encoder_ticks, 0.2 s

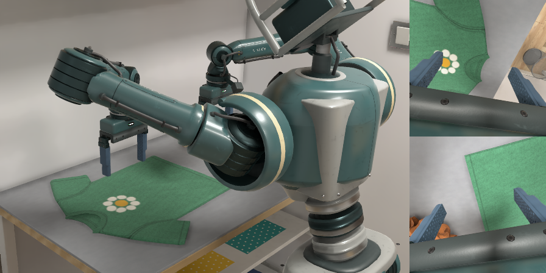R joints 107 43 -107 103 -79 82 -126, 457 -183 973, 0 1 -100, -7 100 1, 110. L joints 122 41 -124 110 109 -72 63, 427 184 975, 0 0 -100, -7 100 0, 106. Torso joints 376. Base. Camera -540 983 1545, 62 -69 -37, -74 -67 4
3269,2534,830,3219,1154,2981,611,110,3431,2517,642,3303,3286,1227,2768,106,376,0,0,2048

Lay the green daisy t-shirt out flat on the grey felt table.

3225,2537,816,3223,1118,2939,614,90,3385,2519,626,3305,3244,1268,2776,90,376,0,0,2048
